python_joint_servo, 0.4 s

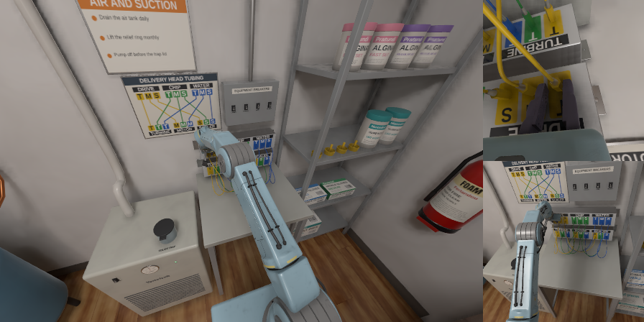R joints -9 55 4 54 -26 47 7, 822 131 214, 52 0 -85, 0 100 0, 22. Torso joints 532. Camera 24 160 735, 77 -23 -59, -29 -96 0
arm.servo_j([-0.163, 0.958, 0.077, 0.942, -0.462, 0.826, 0.123])
arm.gripper.move(0.022)
torso.move(0.532)

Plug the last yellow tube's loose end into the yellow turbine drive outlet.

arm.servo_j([-0.137, 0.762, 0.093, 1.202, -0.443, 0.855, 0.098])
